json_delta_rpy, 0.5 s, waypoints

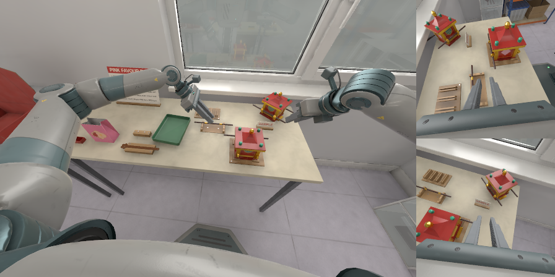R 604 -266 181, 53 12 -84, 21 -98 0, 25. L 636 78 111, 2 -61 -79, -100 -4 0, 24. Base. Camera 131 11 570, 63 10 -77, 15 -99 0

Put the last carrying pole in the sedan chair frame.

{"right": {"position": {"x": 0.1, "y": 0.1, "z": 0.0}}, "left": {"position": {"x": 56.5, "y": 84.6, "z": -60.6}}, "base": {"forward": 0.0, "left": 0.1, "turn_left": 0.0}}
